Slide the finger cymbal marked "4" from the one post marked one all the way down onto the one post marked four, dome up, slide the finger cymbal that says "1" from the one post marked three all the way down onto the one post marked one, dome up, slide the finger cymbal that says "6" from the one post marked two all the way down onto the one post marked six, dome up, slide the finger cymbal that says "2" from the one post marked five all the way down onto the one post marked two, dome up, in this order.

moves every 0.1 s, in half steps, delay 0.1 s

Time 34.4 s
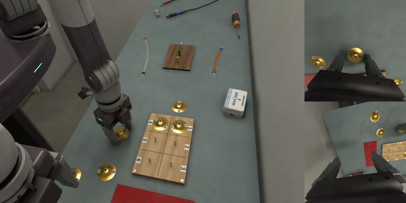C547 R453586271500600500525500597094e408481293 L463635344500600500558500582060e447512358

L497506501
L497502501
L497502503
hold
L497502503500500500495
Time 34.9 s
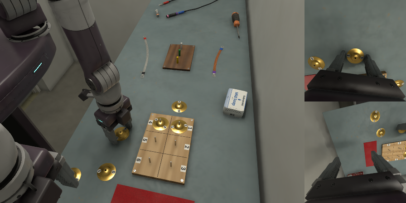C547 R453586271500600500525500597094e408481293 L463636344500600500558500582060e447512357

hold
L499502504500500500495
hold
L499502502500500500496
hold
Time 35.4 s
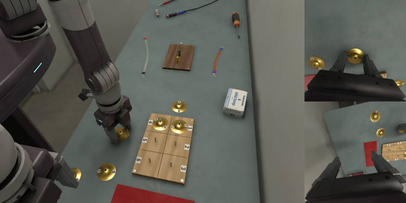C547 R453586271500600500525500597094e408481293 L463636344500600500558500582051e447512357

hold
L499502502500500500504
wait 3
L499486502
L499470502
L499456502
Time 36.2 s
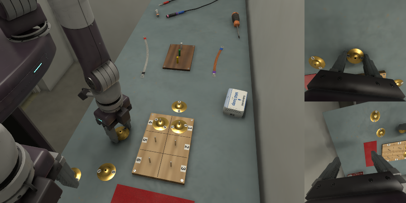C547 R453586271500600500525500597094e408481293 L463633344500600500558500582050e446510358

L498452499
L508452490
L520456476
L540468453
L558478435
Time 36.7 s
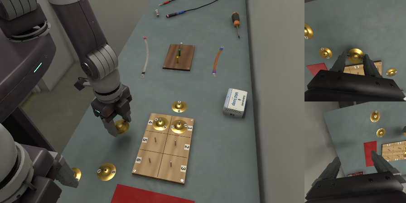C547 R453586271500600500525500597094e408481293 L468622338500600500558500582050e443503359

L566490425
L564500424
L557508432
L547512446
L532518463
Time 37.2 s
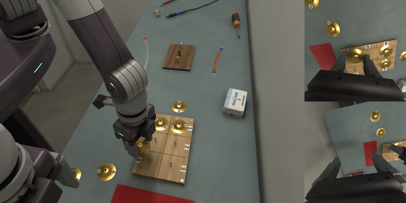C547 R453586271500600500525500597094e408481293 L483622320499600500558500582050e449514352

L519522479
L507522492
L503516499
L499508502
hold
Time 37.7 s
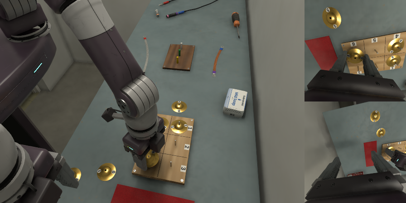C547 R453586271500600500525500597094e408481293 L486627317500600500558500582050e451520350

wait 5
L499502502
L499504502
L499506502
L497504501
L497504503
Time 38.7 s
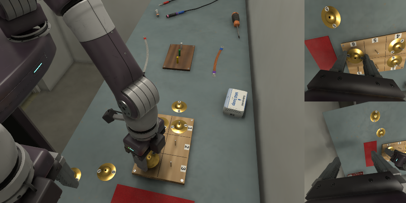C547 R453586271500600500525500597094e408481293 L486628317500600500558500582050e451521350

L499504504
L499508502
L499510502
L499510502
L499510504
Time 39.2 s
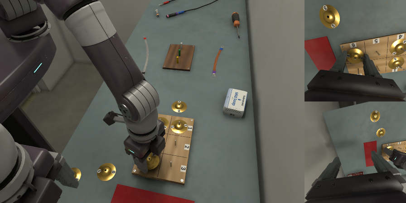C547 R453586271500600500525500597094e408481293 L486631317500600500558500582050e451523349

L497508503
L497506501
hold
L499500502
hold
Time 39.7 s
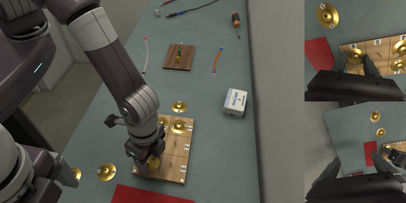C547 R453586271500600500525500597094e408481293 L486633317500600500558500582050e452524349

hold
L499498502500500500510
L499498502500500500505
hold
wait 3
L499482504
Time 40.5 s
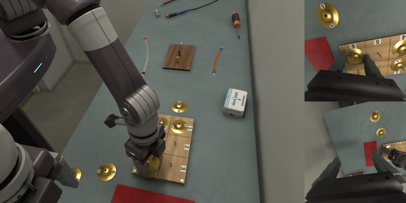C547 R453586271500600500525500597094e408481293 L486633317500600500558500582055e452524349

L499466504500500500504
L504456512
L509454525
L524460554
L535470580
